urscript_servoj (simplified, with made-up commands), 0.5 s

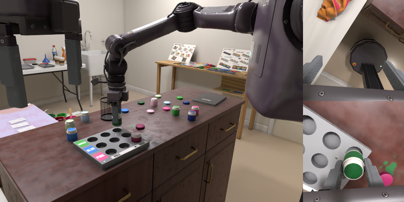R joints 94 35 -117 74 -66 10 121, 565 -249 77, 0 0 -100, 17 -98 0, 37. L joints -30 139 44 110 -76 38 146, 450 245 342, 0 0 -100, 0 -100 0, 110. Torso joints 842. Base. Camera 229 509 429, 24 -92 -32, -97 -26 3
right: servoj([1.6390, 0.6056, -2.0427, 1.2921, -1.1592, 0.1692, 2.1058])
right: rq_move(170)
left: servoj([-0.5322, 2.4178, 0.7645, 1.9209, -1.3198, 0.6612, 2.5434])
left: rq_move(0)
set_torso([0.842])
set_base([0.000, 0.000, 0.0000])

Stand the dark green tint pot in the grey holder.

right: servoj([1.6026, 0.5954, -2.0459, 1.2649, -1.1317, 0.1580, 2.0950])
right: rq_move(254)
left: servoj([-0.5330, 2.4184, 0.7644, 1.9200, -1.3195, 0.6613, 2.5432])
set_base([0.000, 0.000, 0.0005])
